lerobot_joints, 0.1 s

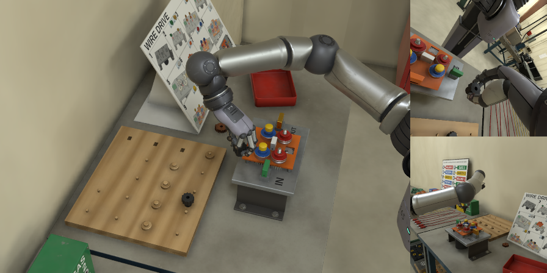R joints 108 52 83 79 -44 -110 -102, 448 -202 194, 0 0 -100, -75 66 0, 21, tips 13 23 104, 20 57 105, 5 57 105, -8 37 46. Torso joints 694. Base. Camera 550 667 1075, -2 -71 -70, -100 2 1
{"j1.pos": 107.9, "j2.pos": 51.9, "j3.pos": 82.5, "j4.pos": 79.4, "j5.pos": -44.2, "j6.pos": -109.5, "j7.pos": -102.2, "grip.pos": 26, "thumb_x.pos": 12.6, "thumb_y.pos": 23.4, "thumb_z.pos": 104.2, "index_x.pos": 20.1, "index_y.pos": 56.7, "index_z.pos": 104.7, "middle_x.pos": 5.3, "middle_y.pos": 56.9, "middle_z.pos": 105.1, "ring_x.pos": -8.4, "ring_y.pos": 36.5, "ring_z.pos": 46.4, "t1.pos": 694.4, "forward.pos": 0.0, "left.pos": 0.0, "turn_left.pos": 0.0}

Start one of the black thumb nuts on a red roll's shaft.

{"j1.pos": 107.6, "j2.pos": 51.0, "j3.pos": 82.4, "j4.pos": 78.2, "j5.pos": -44.3, "j6.pos": -109.7, "j7.pos": -102.6, "grip.pos": 7, "thumb_x.pos": 14.4, "thumb_y.pos": 38.2, "thumb_z.pos": 99.6, "index_x.pos": 19.2, "index_y.pos": 49.0, "index_z.pos": 102.3, "middle_x.pos": 4.5, "middle_y.pos": 49.1, "middle_z.pos": 102.0, "ring_x.pos": -8.4, "ring_y.pos": 36.6, "ring_z.pos": 46.3, "t1.pos": 694.4, "forward.pos": -45.2, "left.pos": 3.9, "turn_left.pos": -4.4}
